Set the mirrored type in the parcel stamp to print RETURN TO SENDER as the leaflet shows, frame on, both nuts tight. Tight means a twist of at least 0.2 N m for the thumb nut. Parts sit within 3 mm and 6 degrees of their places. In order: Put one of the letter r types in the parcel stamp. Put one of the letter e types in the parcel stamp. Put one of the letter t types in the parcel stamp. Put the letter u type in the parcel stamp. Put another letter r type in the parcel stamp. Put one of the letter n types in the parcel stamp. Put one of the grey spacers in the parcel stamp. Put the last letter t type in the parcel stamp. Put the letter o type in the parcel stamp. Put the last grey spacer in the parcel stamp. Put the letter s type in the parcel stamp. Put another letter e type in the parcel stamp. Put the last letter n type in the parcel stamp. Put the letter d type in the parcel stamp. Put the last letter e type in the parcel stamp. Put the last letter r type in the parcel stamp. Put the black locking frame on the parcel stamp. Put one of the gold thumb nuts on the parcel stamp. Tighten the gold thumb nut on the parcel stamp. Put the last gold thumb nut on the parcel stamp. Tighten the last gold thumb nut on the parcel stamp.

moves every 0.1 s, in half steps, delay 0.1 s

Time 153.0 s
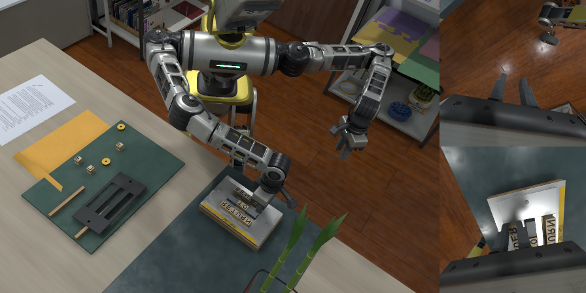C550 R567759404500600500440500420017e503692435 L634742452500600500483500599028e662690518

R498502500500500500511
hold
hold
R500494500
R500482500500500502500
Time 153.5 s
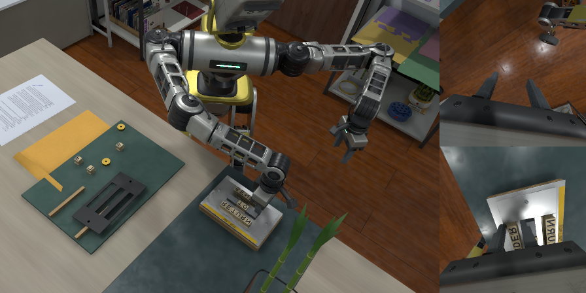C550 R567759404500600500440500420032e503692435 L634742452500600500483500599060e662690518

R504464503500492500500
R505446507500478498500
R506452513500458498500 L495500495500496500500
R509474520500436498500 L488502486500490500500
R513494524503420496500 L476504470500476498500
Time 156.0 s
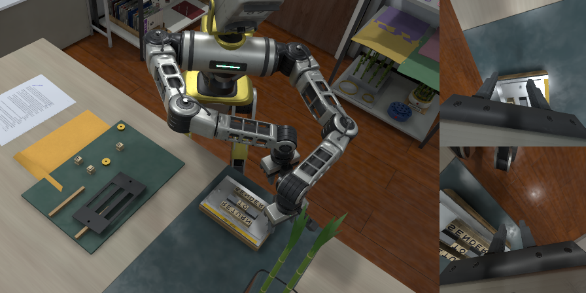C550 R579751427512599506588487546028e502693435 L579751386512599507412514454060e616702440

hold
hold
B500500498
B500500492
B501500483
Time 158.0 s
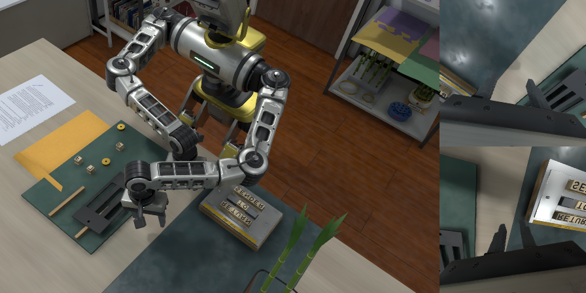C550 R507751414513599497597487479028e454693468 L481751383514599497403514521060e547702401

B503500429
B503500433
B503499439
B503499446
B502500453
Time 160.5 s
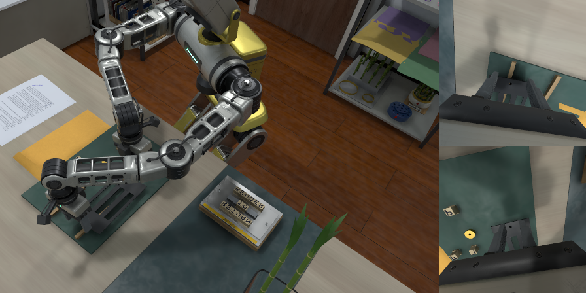C550 R469751429511599493582487444028e440693501 L435757380512599493417514554060e498702402

hold
hold
R500506500500500500532 L500502500
R498514500 L498506500
R498524502500498500500 L500514500
R497534504500496500500 L500518500500500502500
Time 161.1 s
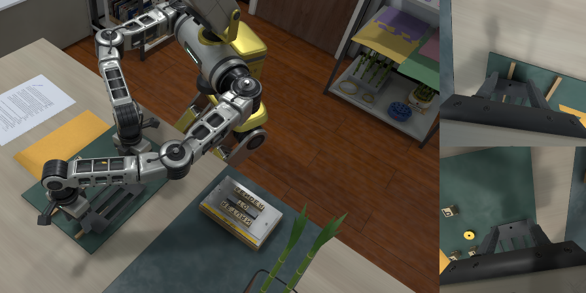C550 R469753429511599493582487444060e440694501 L435758380512599493417514554060e498702402

R498538502 L502520498
R498536500500498500500 L502522498
R500534498 L502522500
R501528496 L502518500
R503522496 L502512500
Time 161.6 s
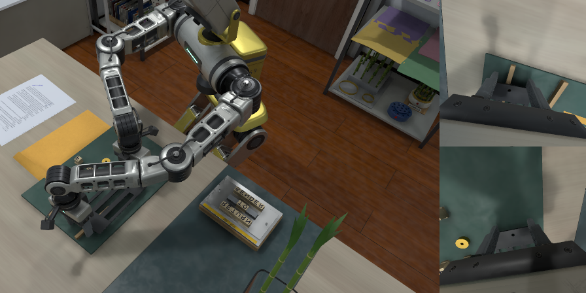C550 R469763429511599493583487446060e440699501 L435764380511599493417513554060e499705402

R502516498 L502508500
R500508498 L502506502
R497502495 L503502505
R495500493 L505500507
R495500491 L505500507
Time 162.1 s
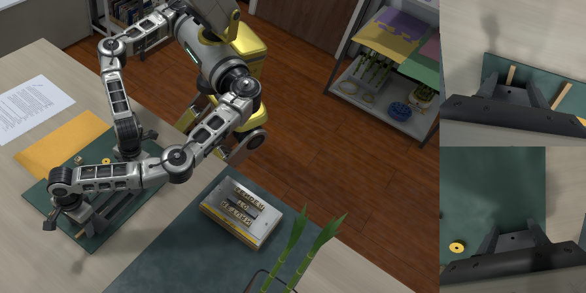C550 R468766428511599493583487446060e442701500 L436766381511599492417513554060e500706401

R494500489 L507500509
R490500486 L508500513
L508502515
hold
R490500484494502501500
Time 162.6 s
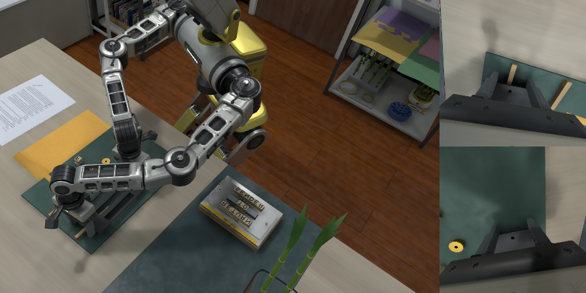C550 R468766428512599496584488446060e443701499 L436765381509599490416513553060e502706400

hold
R490498484 L508502515
R490490484493502503500 L508494515507500497500
R488478486495502505500 L506484515508500499500
R486458488499502510500 L504466517510500503500
R486442488500502512500 L505452519513500506500
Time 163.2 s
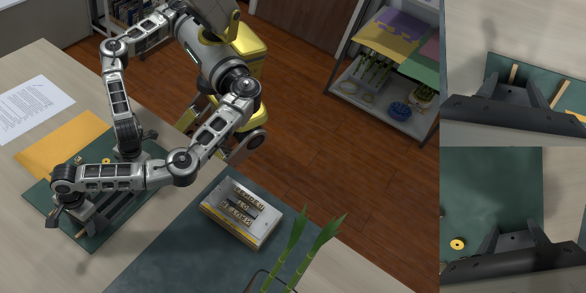C550 R469763428510599497584489446060e443700498 L437762381507599491416511554060e503705399

R487438494500496514500 L515448520513494508500
R485444504500490514500 L525452524513488508500
R485458518499480510500 L538466530512478504500
R485472530495470507500 L551480536510470501500
R485484534493466505500 L561492541508466499500
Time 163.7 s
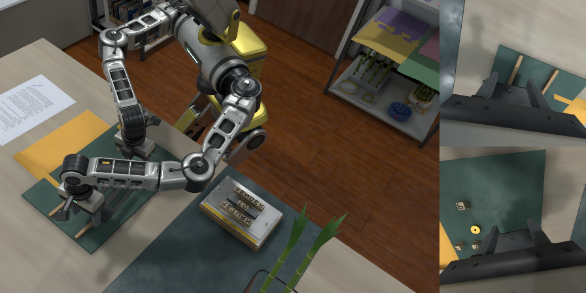C550 R468751433502600503590499457060e443691498 L442750382499600496410501543060e512702393

R487488534493464503500 L562498543508464499500
R487492532494464501500 L564502548508464499500
R487494531492464501500 L563502552508464499500
R490494525492466501500 L559500551508466499500
R491494521494468499500 L553502550508470497500
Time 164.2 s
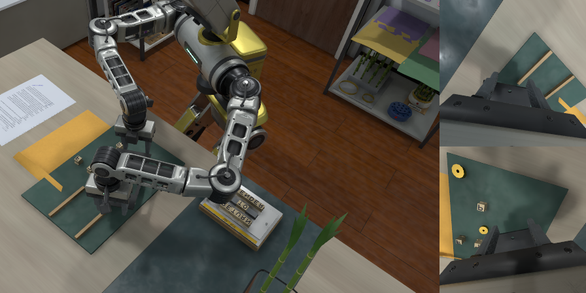C550 R466750446500600503599501490060e434689507 L459749389499600497401499510060e529703387

R494494513494474499500 L546502547508474499500
R497494506492480499500 L534502543508480499500
R498494498492486499500 L521500535508488499500
R499494492494492499500 L512500530506492499500
R502496488
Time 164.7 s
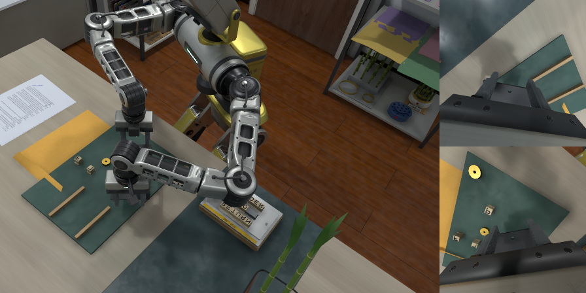C550 R465750452500600503600500510060e430689513 L469749395500600497400500490060e539703385

hold
hold
hold
B500500503
B500500510
B500500521
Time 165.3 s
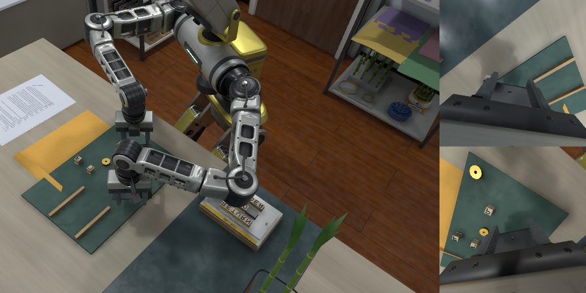C550 R465750452500600504599500512060e430689513 L470749395500600497401500488060e540703385

B500500532
L497500518 B500500542
R505494482 B500500552
R505494482492500499500 B500500560
L495502518 B500500566
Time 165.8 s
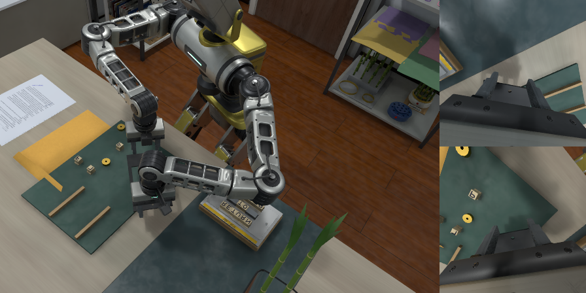C550 R475750443499600504596500527060e431689500 L489749388501600497404500473060e557703388

B500500571
L493500519 B500500575
B500500578
B500500579
B500500577
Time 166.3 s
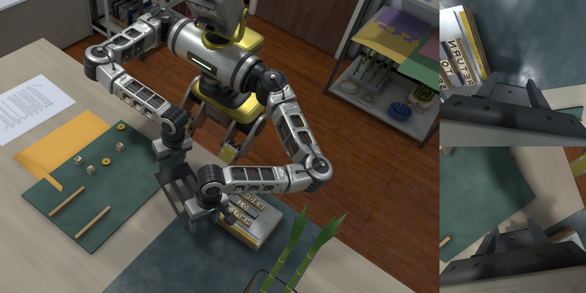C550 R497750431498600503585500553060e438689473 L526749381502600497415500447060e591703401

B500500574
R510494487 L488500514505502505500 B500500570
L486502514 B500500564
B500500557
B500500548
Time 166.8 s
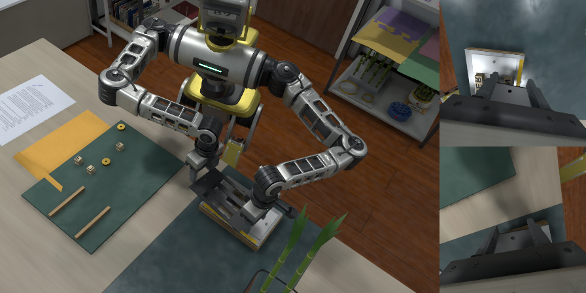C550 R521750425497600503568500573060e453689450 L561749385502600498432500427060e619703422

L482500512 B500500539
B500500529
R512494490 B500500518
L480500509 B500500507
R511494492495502493500
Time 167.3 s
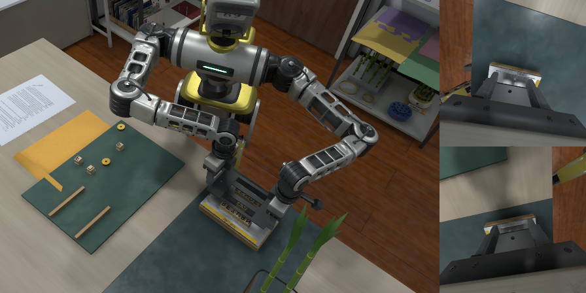C550 R531750425497600502559500581060e462689441 L576749390502600498441500419060e631703435

hold
hold
L482500510
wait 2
R513504484 L483508504
R513512478 L484518498
R515516478 L484522496
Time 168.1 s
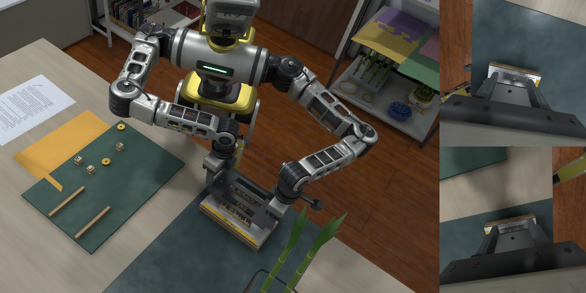C550 R530751424498600502559500580060e462689440 L575750389502600498441500420060e631703435

R515514480 L484518498503502505500
R514506484 L484512502
hold
hold
hold
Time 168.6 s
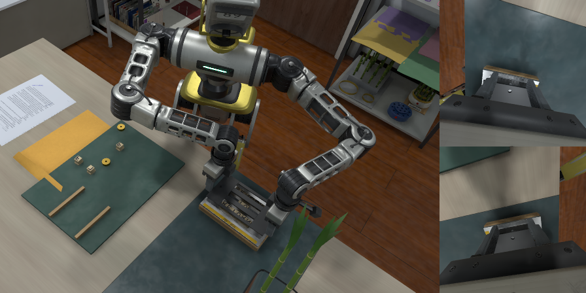C550 R531754422498600502560500580060e463691440 L576754387502600498440500420060e630705434

R514496490 L482502510
R513498492495502495500 L480506509
R513500492 L480508509
R513502492 L482510510503502505500
R514504490 L482512510
R513506492497502493500 L482512510
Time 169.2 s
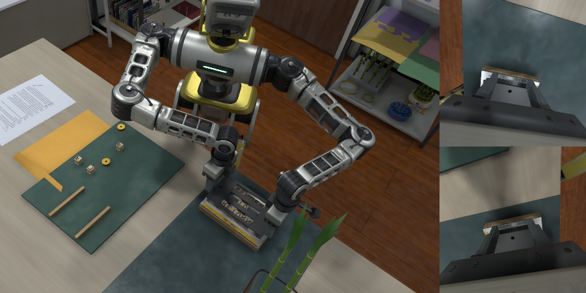C550 R531756422497600502560500580060e463692440 L575755387502600498440500420060e629705434

R513506492 L482512510
R512506490 L482512510
R514504490 L482512510
R514504490 L482510510
R514504490 L482510510
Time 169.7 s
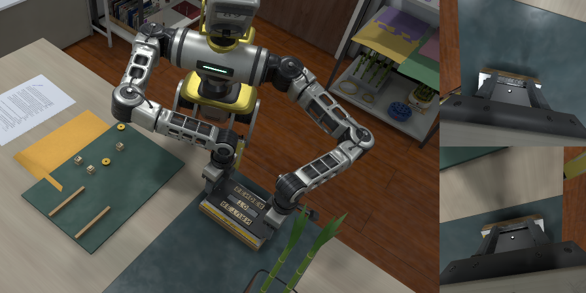C550 R531758422497600502560500580060e463693440 L575758387503600498440500420060e629706434

R514504490 L482510510
R514502490 L482508512
hold
hold
R509496495495502493475 L489500506
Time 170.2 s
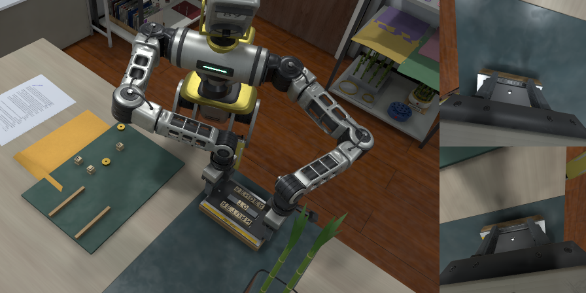C550 R531760422497600502560500580060e463694440 L575760387503600498440500420060e629707434

R504494499 L493498503
R498492502 L500496498
R491492505 L505494495
R491484507 L509484493502500502500
R491476505 L509476495
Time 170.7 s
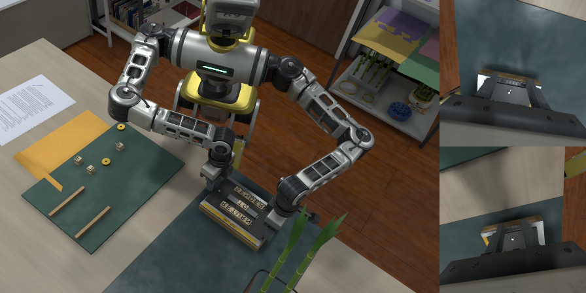C550 R530758423500600500561500579035e461693440 L576759386500600499439500420060e629707434

R485476504500502500500 L512472498
R473482506500506500500 L522472501
R444490512500514500500 L549464507
R416494518500522500500 L577458511
R396496523500528500500 L589456511
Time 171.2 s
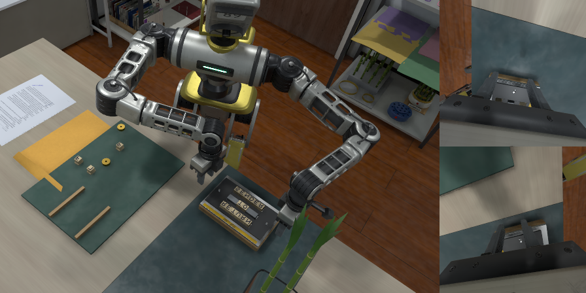C550 R520754425500600500567500574035e453690442 L585750386500600500439500420060e633704437

R385498526502530500500 L587460511
R379502525502530500500 L567472510
R377502524502530502500 L542484506
R377502526502532502500 L518492503
R379500527500532500500e409494594
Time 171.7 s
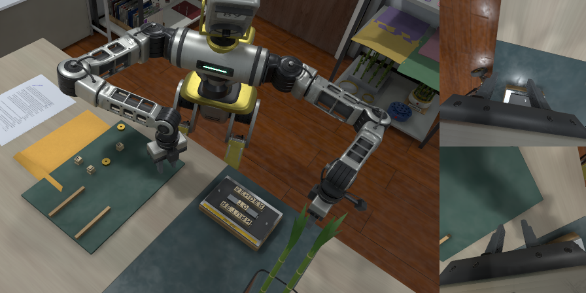C550 R488753432500600500585500553035e424690457 L602742389500600500439499420060e642699448

R379500527500530500500
R379500525502530502500 L500502500
R379502525502532502500
R383502525500530502500
R400514522500526500500
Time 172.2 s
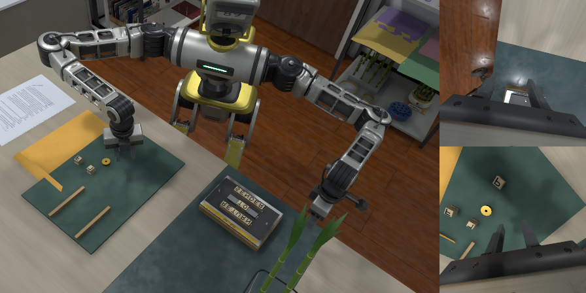C550 R455753439500600500597500525035e404690485 L602742389500600500439500420060e642698448

R423528517502520500500
R456534508502512502500
R486530502500504502500
R500518500
R500506500
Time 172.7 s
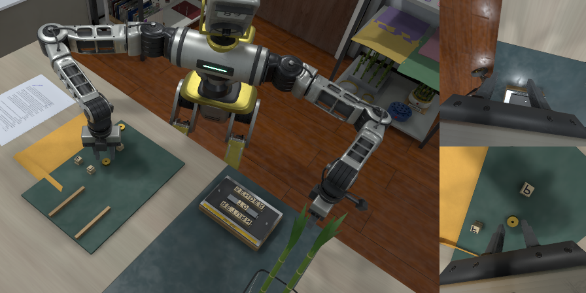C550 R441760442500600500599500513035e399693499 L602742389500600500439500420060e642698448

hold
hold
R500512500
R500524500
R500528500
R500526500
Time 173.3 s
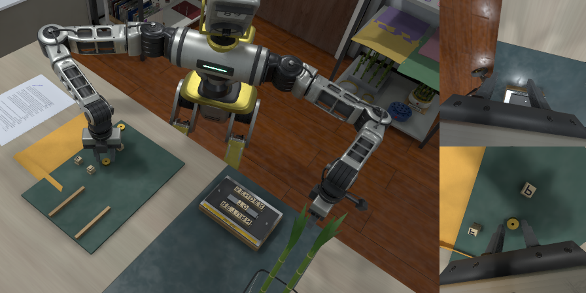C550 R441763442500600500599500513035e399694499 L602742389500600500439500420060e642698448

R500516500
R500506500
hold
hold
R500500500500500500485
hold
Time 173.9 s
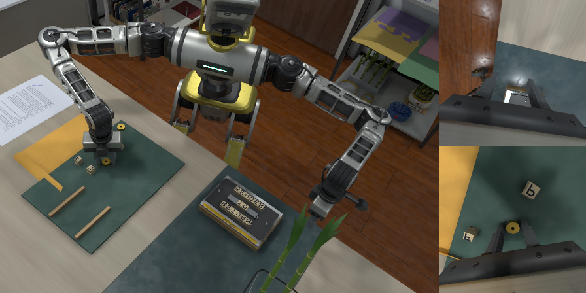C550 R441767442500600500599500513035e399695498 L602742389500600500439500420060e642698448

hold
hold
R500494500
R500482500
R500462500
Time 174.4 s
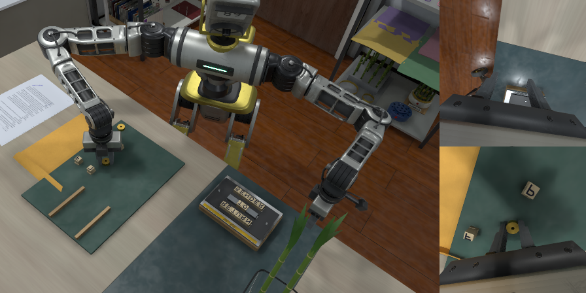C550 R441766442500600500599500513024e399695498 L602742389500600500439500420060e642698448

R502440498
R523434493500494500500e504474484 Le500500498
R557448486500484500500
R586468476502474500500
R603486471502470500500
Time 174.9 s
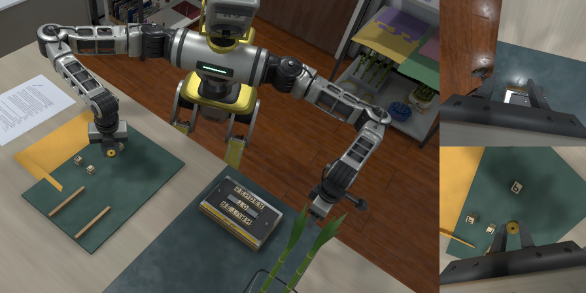C550 R449752440500600500598500521024e400690495 L602742389500600500439500420060e642698448

R609498472500470500500
R611502472498468498500
R612500470500468498500e565494404
R612500470500468498500e574490410
R612500470498468500500
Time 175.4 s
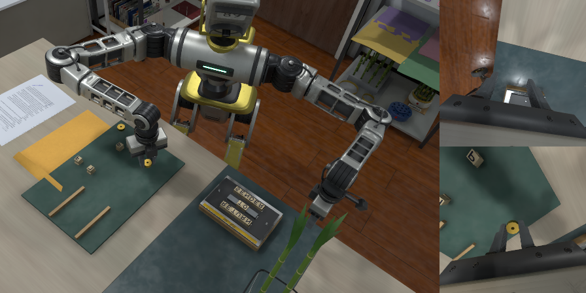C550 R480751432500600501587500549024e414689468 L602742389500600500439500420060e642698448

R611500472498468500500
R612498470500470498500
R612500470500468498500
R612500470498468500500
R609500472498468500500
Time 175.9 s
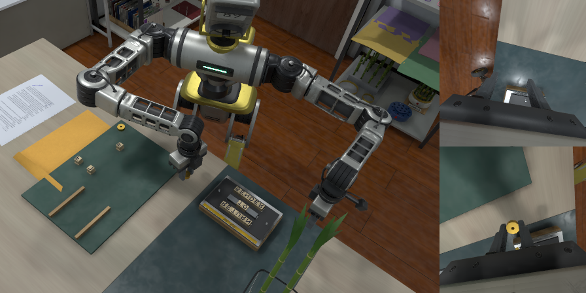C550 R510751424500600501568500573024e439689447 L602742389500600500439500420060e642698448

R603500473500470498500
R591502475500474498500
R565506481498482500500
R534514489498490500500
R511516494
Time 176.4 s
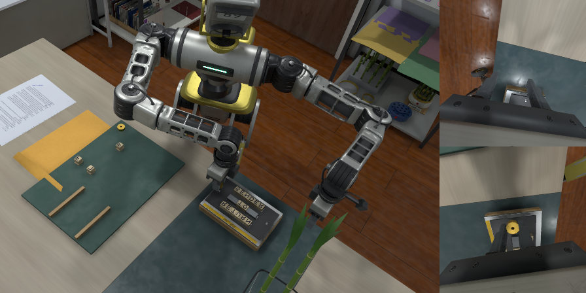C550 R534752418499600500550500587024e465691440 L602742389500600500439500420060e642698448

hold
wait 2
R500500500
hold
R498506502
R496514501
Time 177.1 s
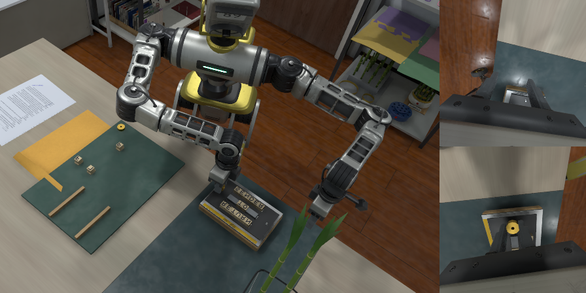C550 R535754418500600500549500587024e466692440 L602742389500600500439500420060e642698448

R498516500
R500512500
hold
hold
hold
R498500502500548500500
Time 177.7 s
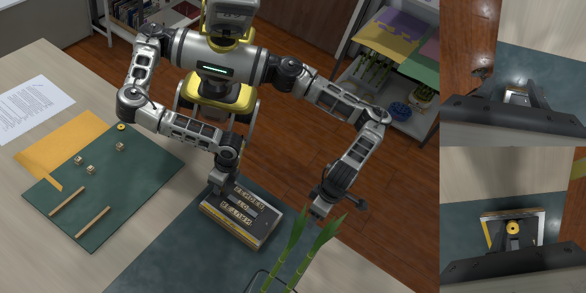C550 R534757418500600500549500587024e466693440 L602742389500600500439500420060e642698448

R500500502500598500500
R500500502500616500500
R500500502500618500500e500492500
R500500502500618500500 Le500502500
R500500502500618500500
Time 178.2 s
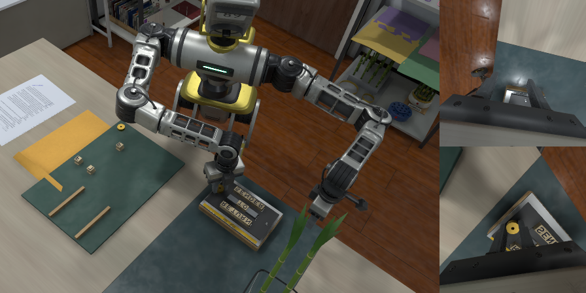C550 R534757418500600500597500526024e466693440 L602742389500600500439500420060e642698448

R500500500500618500500
R500500500500618500500e502488500 L500498500
R500502500500618500500
R500502500500618500500
R500500500500616500500
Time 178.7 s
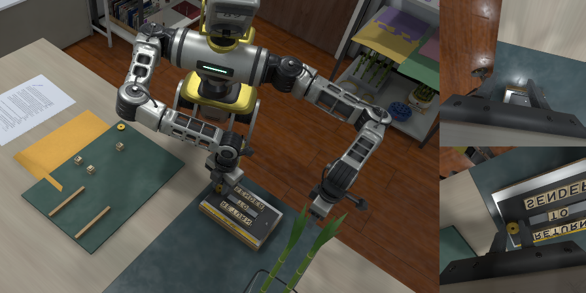C550 R535757418500600500566500425024e467691440 L602742389500600500439500420060e642698448

R500500500500616500500
R498500500500618500500
R498500500500618500500
R498502500500618500500
R498502500500618500500
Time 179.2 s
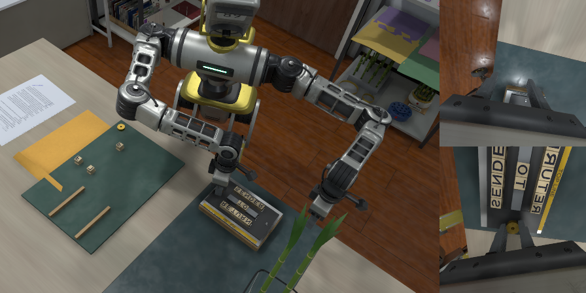C550 R535757417500600500463500407024e467690440 L602742389500600500439500420060e642698448

R498500500500618500500
R498500500500618500500
R498500500500618500500
R498500502500616500500
R498500502500616500500
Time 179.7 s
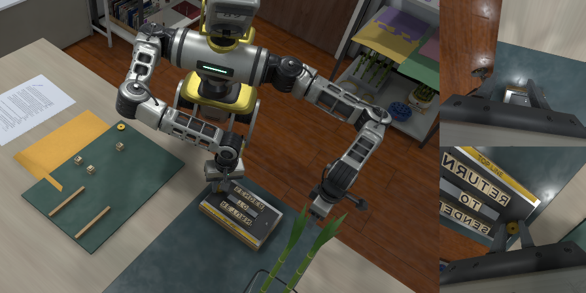C550 R534757417500600500400500492024e467689440 L602742389500600500439500420060e642698448

R498502502500618500500
R498500502500618500500
R498500502500618500500
R498500502500618500500
R498500502500608500500
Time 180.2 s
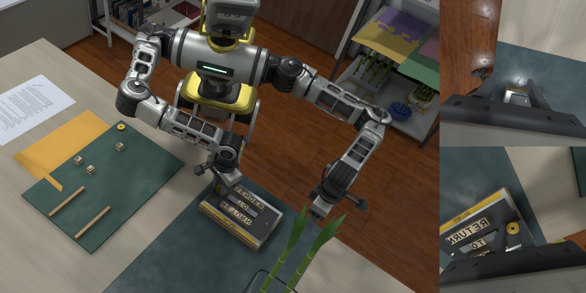C550 R534757417500600500448500586024e467687440 L602742389500600500439500420060e642698448

R498500502500568500500
hold
R498500502500504500500
hold
hold
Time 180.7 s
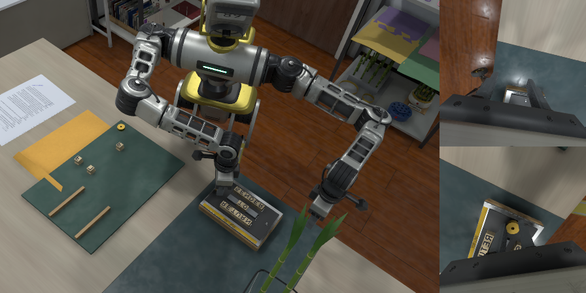C550 R534757417500600500499500600024e467686440 L602742389500600500439500420060e642698448

R500500500500500500500
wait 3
R500500500500500500515
R500500500500500500510
hold
hold
